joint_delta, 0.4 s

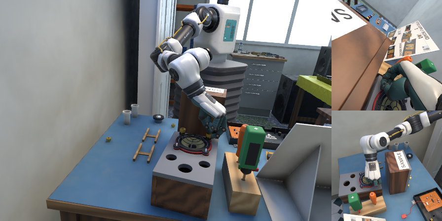R joints 21 55 76 78 -76 -47, 470 -526 136, 0 0 -100, 82 57 0, 0, tips 23 46 119, 25 52 123, 6 58 124, -10 40 59, -21 40 54. Torso joints 391. Base. Camera 892 -1045 456, -73 58 -36, 60 80 7

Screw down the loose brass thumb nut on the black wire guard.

R495504503503505504500t494503499i497497500m500492498r500500502l500500501 B500500499
